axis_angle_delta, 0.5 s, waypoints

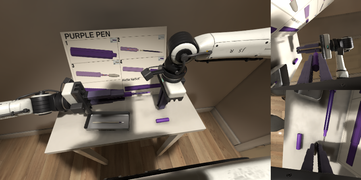R 376 -155 40, 1 0 -100, 100 -1 1, 11. L 380 8 131, 0 -100 0, 0 0 100, 15. Base. Head -8 50. Camera 146 -11 433, 64 -9 -77, -14 -99 0

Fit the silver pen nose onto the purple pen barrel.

right position: 0.2 1.3 9.1; rotation: -0.01 -1.00 0.00 12.1; gripper: 0.7
left position: 0.0 0.0 0.0; gripper: 0.8
base: 0.0 0.0 0.0
